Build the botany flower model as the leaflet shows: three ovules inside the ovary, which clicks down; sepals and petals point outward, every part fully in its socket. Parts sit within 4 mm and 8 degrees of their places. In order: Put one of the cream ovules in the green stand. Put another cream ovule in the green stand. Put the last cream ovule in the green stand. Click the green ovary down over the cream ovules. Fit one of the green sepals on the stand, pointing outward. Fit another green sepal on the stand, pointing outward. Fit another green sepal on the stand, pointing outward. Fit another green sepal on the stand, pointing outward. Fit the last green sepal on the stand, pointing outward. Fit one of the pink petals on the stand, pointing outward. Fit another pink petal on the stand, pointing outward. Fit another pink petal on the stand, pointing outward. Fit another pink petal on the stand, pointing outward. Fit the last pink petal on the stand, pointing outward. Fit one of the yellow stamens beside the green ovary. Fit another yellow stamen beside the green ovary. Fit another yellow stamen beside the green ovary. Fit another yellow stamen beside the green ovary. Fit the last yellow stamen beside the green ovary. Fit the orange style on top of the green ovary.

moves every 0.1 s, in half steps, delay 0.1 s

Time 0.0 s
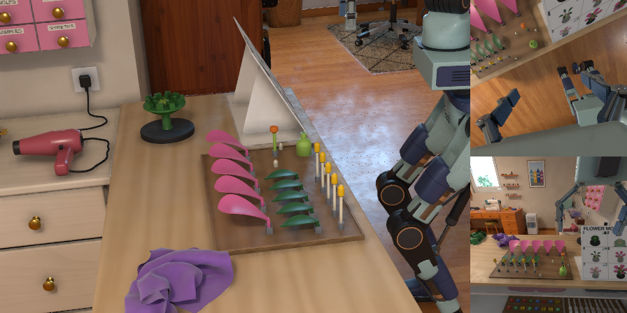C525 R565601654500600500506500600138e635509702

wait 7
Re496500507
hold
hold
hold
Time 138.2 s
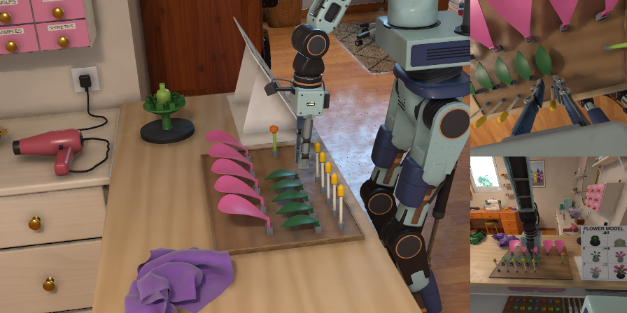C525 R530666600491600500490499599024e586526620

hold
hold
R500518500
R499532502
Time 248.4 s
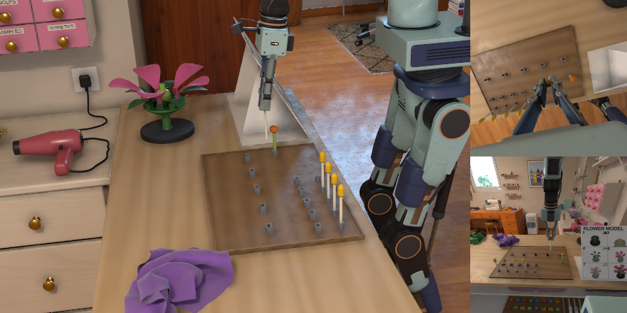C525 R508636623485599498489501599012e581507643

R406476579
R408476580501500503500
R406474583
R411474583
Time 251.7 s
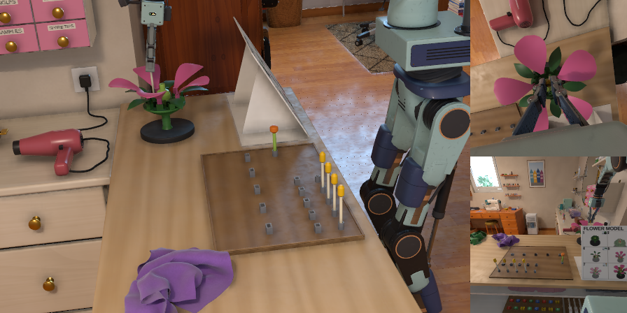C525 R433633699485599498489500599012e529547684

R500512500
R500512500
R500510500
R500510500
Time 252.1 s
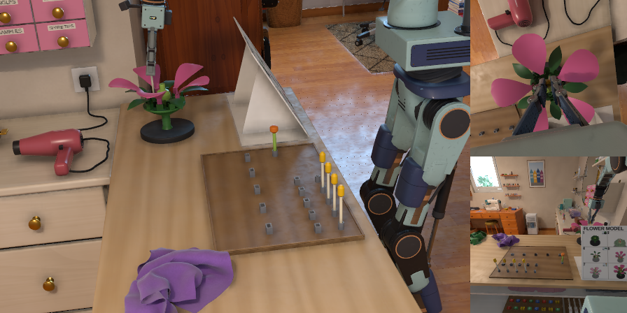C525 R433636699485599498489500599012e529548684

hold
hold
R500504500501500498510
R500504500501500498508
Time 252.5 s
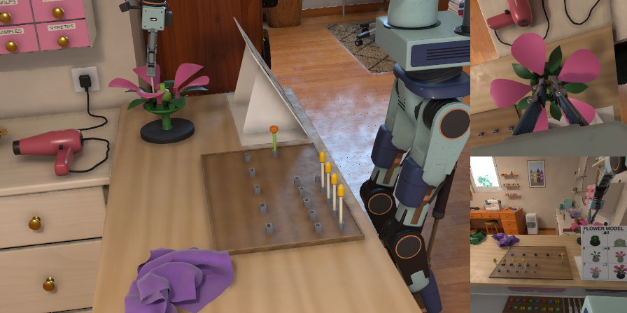C525 R433636699484599498489500599012e529548684

hold
hold
R500496500
R500476500
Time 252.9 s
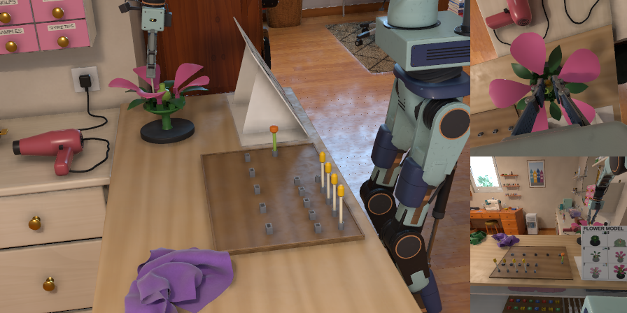C525 R433637699485599498489500599021e529549684

R504452495
R524438476
R548442451500500500507
R569466428e556410433
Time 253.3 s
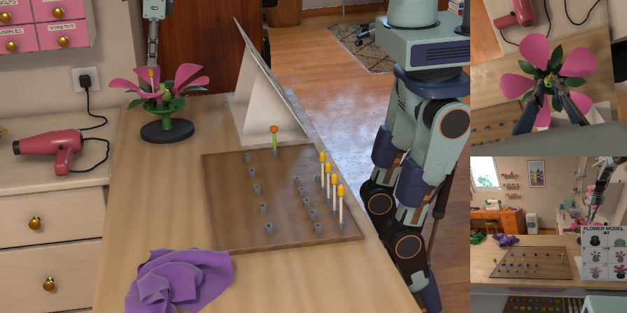C525 R437627695485599498489500599021e531542683

R584494415
R589512408
R591516409
R591518409
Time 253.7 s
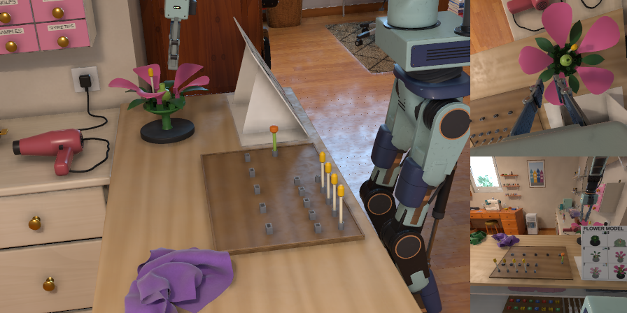C525 R454625677484599498489500599028e544523668

R591518409
R591518409
R589516408
R589518408e559476452
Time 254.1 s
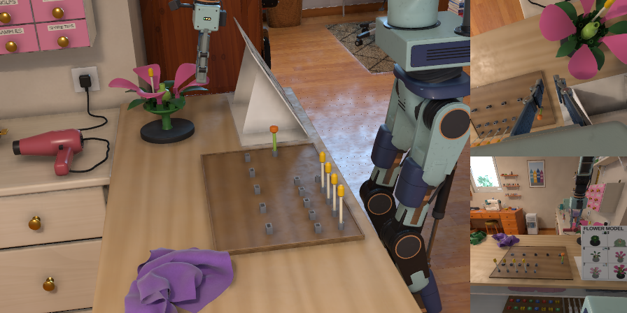C525 R476630654484599499489500599028e561512656

R591518409
R591518409
R588516410
R591518409
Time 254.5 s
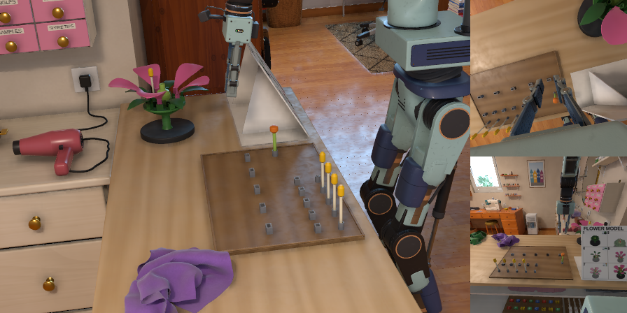C525 R493633637484599499490500599028e571509649

R589518408
R591518407
R591518409
R591518409
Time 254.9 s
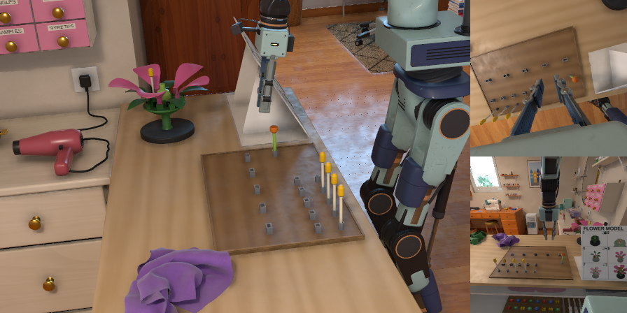C525 R513637617484599499490499599028e583507640

R588518410e561512457
R583518416
R579520421
R561524435
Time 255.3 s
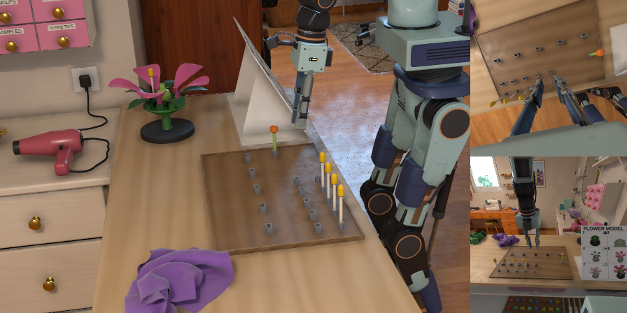C525 R533641596484599499490499599028e598511629

R549528448
R532528466
R519526482
R508518492
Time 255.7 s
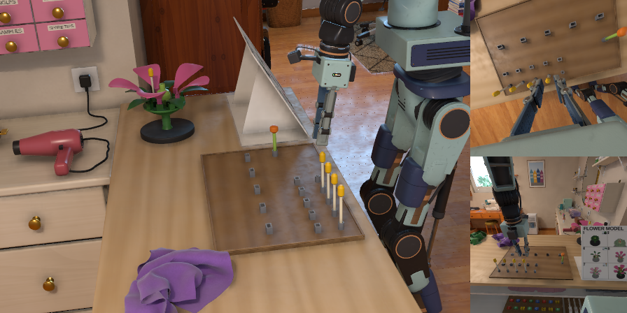C525 R540646588484599499490499599028e602514625

R502510496
R498504499
R500504500
hold
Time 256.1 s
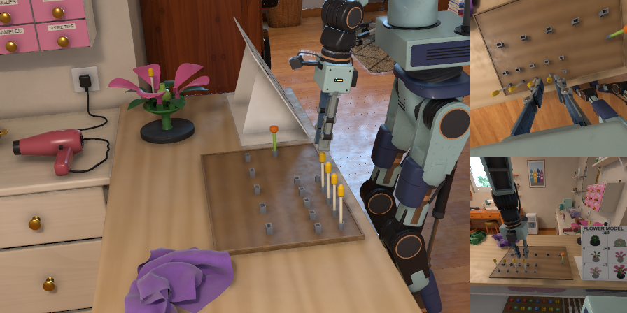C525 R541649587484599499489500599028e601516624

hold
hold
R499518502
R499538502
R500542500
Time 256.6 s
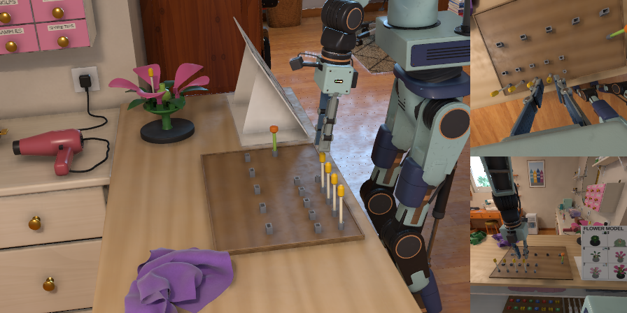C525 R541650587484599499489500599028e601516623

R500532500
R502518501
R500508500
hold
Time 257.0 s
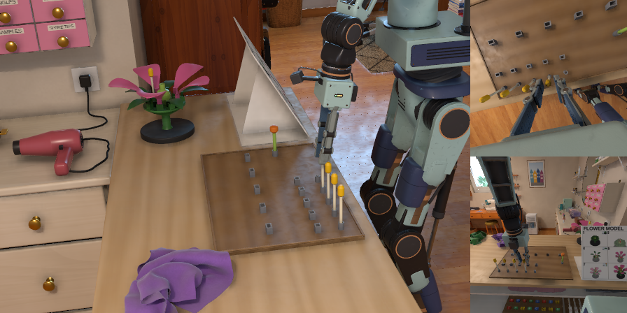C525 R541657587485599499489499599028e599520620

hold
R500500500500502500479
hold
hold
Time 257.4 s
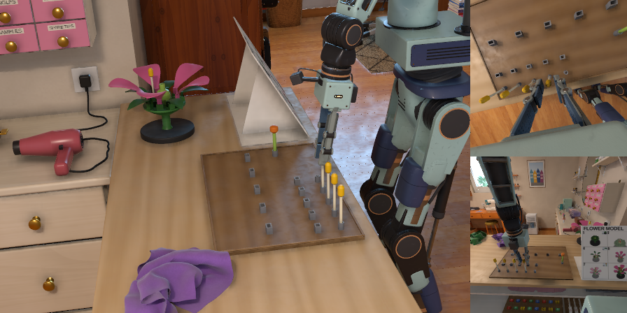C525 R541658587485599499490500600025e598521620

hold
hold
hold
hold
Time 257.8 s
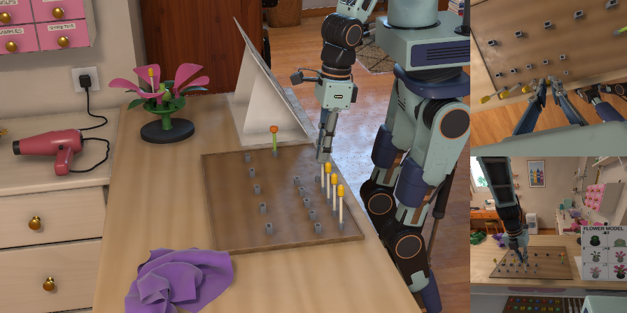C525 R541658587485599499490500600013e598521620

hold
R500478500
R495454502
R468436512
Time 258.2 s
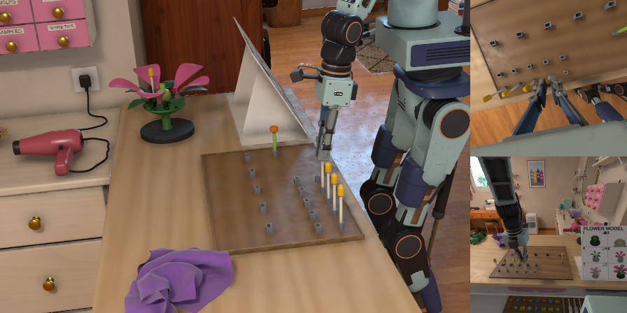C525 R541654587484599499490500600012e599520621

R439434525
R411444539
R397460551
R391470559e442500522
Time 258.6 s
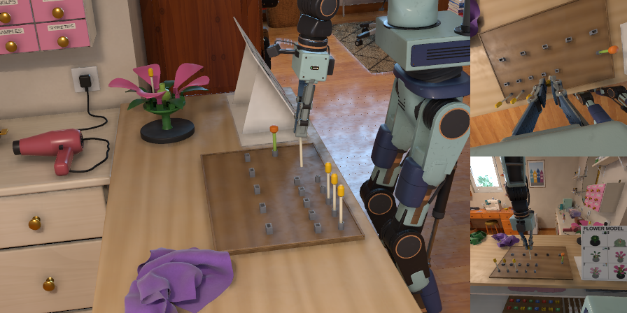C525 R527642594485599499490500600012e595514627

R391474563
R397476566
R399476571
R405476576
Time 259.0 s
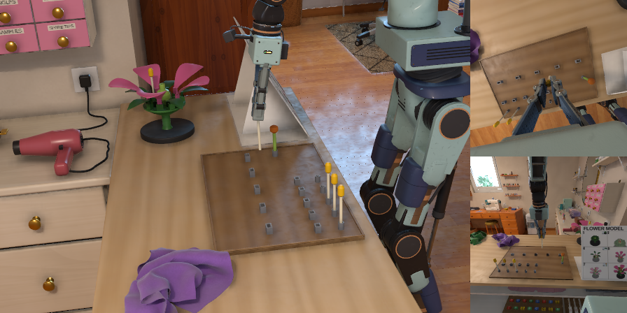C525 R501635610485599499490500600012e578514635

R405476581
R410476585
R413476588
R418476593
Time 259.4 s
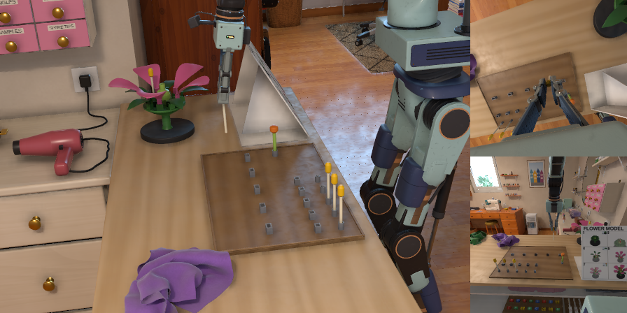C525 R481630628485599499490500600012e566515644

R422478597501500503500
R425478600e455512542
R429476602e455516543
R433476606e454516550
